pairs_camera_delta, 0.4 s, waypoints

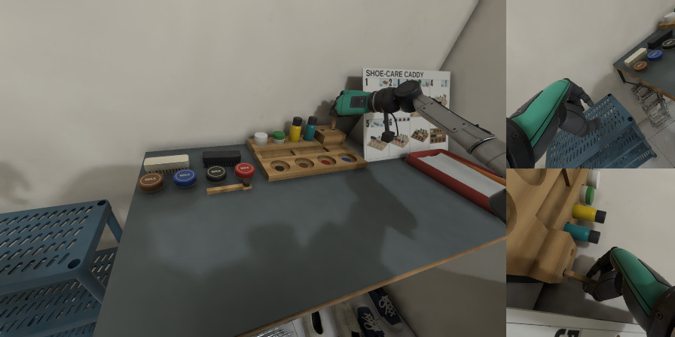R 299 -193 674, 5 -6 100, -99 -14 4, 1, tips 15 36 124, 16 59 125, 7 44 65, -10 42 58, -22 41 52. L -419 39 181, 1 64 77, 10 77 -63, 14, tips 15 -26 124, 15 -68 125, 6 -43 74, -10 -40 66, -21 -39 60. Base. Head -17 22. Camera 324, 7 -81 -58

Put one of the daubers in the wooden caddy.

R: position x=-1 y=+8 z=-3 rotation rx=+5.6 ry=+0.7 rz=-0.1 grip=-1 thumb thumb_x=+2 thumb_y=+11 thumb_z=-3 index index_x=+1 index_y=-11 index_z=-4 middle middle_x=+0 middle_y=+1 middle_z=-1 ring ring_x=+0 ring_y=+1 ring_z=-1 little little_x=+0 little_y=+1 little_z=-1 | L: position x=+0 y=+0 z=+0 thumb thumb_x=+0 thumb_y=+0 thumb_z=+0 index index_x=+0 index_y=+0 index_z=+0 middle middle_x=+0 middle_y=+0 middle_z=+0 ring ring_x=+0 ring_y=+0 ring_z=+0 little little_x=+0 little_y=+0 little_z=+0
